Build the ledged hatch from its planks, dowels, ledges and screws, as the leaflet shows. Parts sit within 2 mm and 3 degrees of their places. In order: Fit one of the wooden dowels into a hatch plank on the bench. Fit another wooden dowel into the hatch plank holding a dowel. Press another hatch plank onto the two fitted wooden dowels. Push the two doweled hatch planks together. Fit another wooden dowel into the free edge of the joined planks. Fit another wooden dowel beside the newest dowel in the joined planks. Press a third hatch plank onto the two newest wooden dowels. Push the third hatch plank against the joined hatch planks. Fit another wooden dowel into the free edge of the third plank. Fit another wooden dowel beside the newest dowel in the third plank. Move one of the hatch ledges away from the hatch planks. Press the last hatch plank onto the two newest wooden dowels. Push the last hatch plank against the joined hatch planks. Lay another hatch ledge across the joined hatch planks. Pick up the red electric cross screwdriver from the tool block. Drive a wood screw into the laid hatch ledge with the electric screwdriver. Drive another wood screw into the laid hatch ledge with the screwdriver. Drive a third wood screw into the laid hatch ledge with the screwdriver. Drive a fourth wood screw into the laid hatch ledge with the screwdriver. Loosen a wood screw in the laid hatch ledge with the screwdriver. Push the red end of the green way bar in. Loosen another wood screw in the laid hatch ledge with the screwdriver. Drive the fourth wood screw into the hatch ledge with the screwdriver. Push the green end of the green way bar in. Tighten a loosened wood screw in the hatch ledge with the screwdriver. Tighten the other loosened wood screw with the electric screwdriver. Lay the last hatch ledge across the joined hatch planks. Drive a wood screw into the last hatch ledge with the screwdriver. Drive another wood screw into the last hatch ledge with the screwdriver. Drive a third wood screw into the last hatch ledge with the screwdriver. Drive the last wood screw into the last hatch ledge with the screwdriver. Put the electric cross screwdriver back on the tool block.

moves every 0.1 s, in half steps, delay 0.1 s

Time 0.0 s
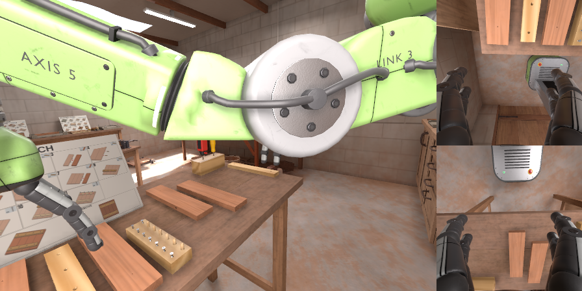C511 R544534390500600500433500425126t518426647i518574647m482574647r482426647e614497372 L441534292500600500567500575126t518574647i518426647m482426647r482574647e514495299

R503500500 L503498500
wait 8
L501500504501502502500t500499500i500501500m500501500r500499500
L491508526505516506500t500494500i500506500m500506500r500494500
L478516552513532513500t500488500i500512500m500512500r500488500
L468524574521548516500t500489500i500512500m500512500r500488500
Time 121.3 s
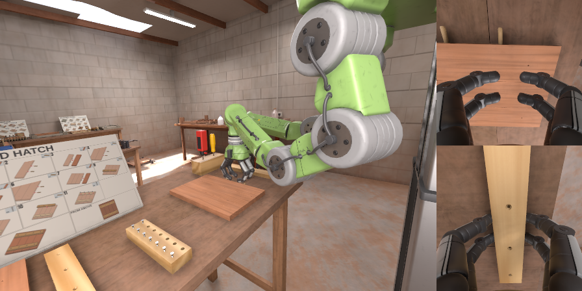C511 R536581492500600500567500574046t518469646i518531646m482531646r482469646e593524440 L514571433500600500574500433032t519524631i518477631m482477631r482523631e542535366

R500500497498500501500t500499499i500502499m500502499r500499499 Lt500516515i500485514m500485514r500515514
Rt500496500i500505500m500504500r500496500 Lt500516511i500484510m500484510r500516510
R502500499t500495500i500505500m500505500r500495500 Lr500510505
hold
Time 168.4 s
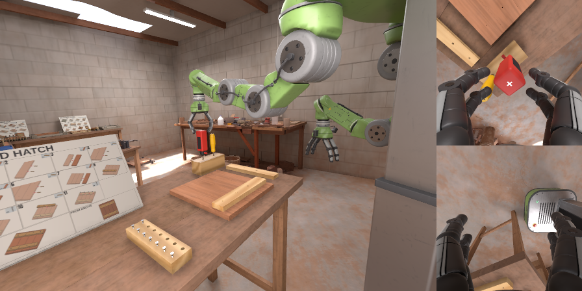C511 R626567490500600500533500406126t518426647i518574647m482575646r482426647e645528418 L476533505500600499400500493060t519538647i518462646m482462647r482538646e515490441

L503576497503502500500
L502562499
L500548497
L500524497
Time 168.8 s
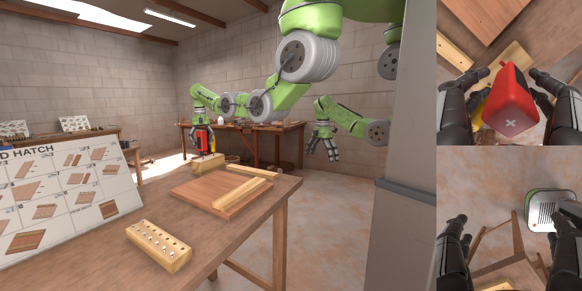C511 R626567490500600500533500406126t518426647i518574647m482575646r482426647e645528418 L476547505500600500400500494060t519538647i518462646m482462647r482538646e515499440

hold
hold
hold
hold
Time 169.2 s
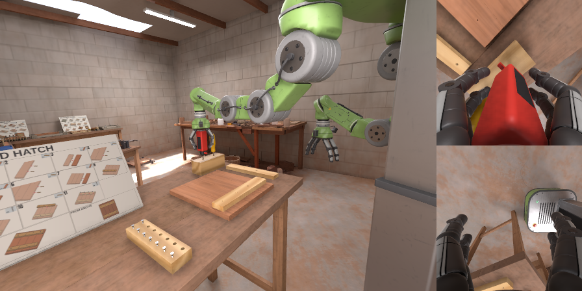C511 R626567490500600500533500406126t518426647i518574647m482575646r482426647e645528418 L476550505500600500400500494060t519538647i518462646m482462647r482538646e515500440

Lt499497500i500503500m500503500r500497500
Lt499495500i500505500m500505500r500495500
Lt500495500
Lt500495500i500505500m500505500r500495500
Lt500495500i500505500m500505500r500495500
L503498497t500495500i500505500m500505500
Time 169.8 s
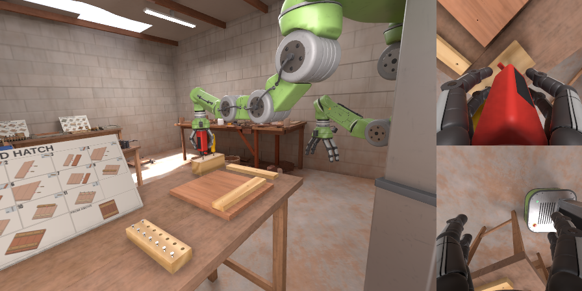C511 R626567490500600500533500406126t518426647i518574647m482575646r482426647e645528418 L476550505500600500400500494048t518532647i518467647m482467647r482532646e515500440

Lt500495500i500505500m500505500r500495500
Lt500495500i500505500m500505500r500495500
Lt500495500i500505500m500505500
Lt500495500i500505500m500505500r500496500
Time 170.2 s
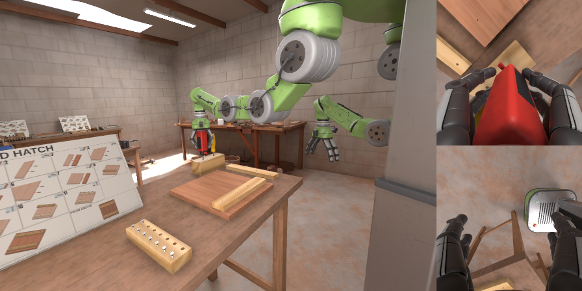C511 R626567490500600500533500406126t518426647i518574647m482575646r482426647e645528418 L476550505500600500400500494037t518526647i518472647m482473647r482527646e516500440

Lt500495500i500505500m500505500r500496500
Lt500495500i500505500m500505500r500496500
Lt500500499i500505500m500505500r500496500
Li500505500m500502500r500496500
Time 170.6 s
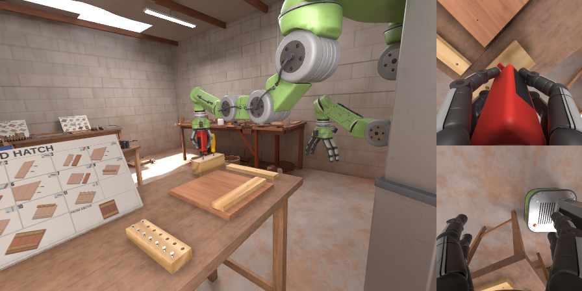C511 R626567490500600500533500406126t518426647i518574647m482575646r482426647e645528418 L476550505500600500400500494026t518521647i518479647m482479647r482522646e516500440

Lt500501500i500500499m500500499r500496500
Lt500485495i500517493m500518493r500483493
Lt500472488i500535481m500536481r500465482
Lt500469485i500541476m500541476r500460476
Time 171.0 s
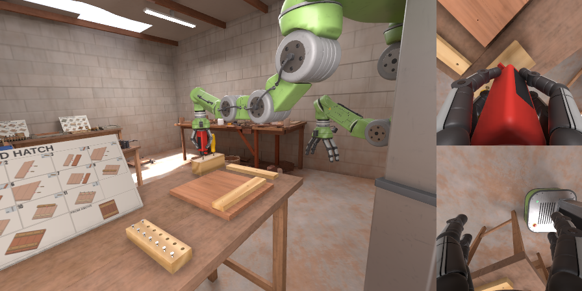C511 R626567490500600500533500406126t518426647i518574647m482575646r482426647e645528418 L476550505500600500400500494022t519519646i518481646m482481646r482519646e516501440

L502492499t500471485i500540476m500540476r500461477
L502468499i500540476m500540476r500460477
L502438499t499470483i500542473m500542473r500458474
L503412497t499468482i500544471m500543471r500457472
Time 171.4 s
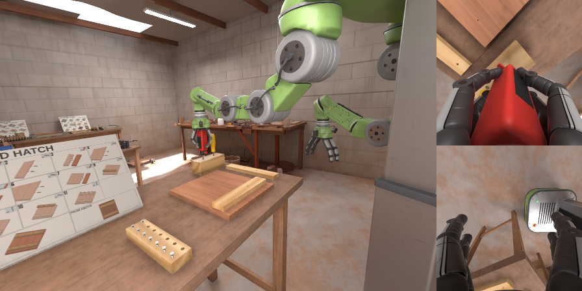C511 R626567490500600500533500406126t518426647i518574647m482575646r482426647e645528418 L476547505500600500400500494019t520517645i518483645m482483645r482518645e515497440

L502402493
L500412484500504500500
L499436467499510498500
L493460438497520500500
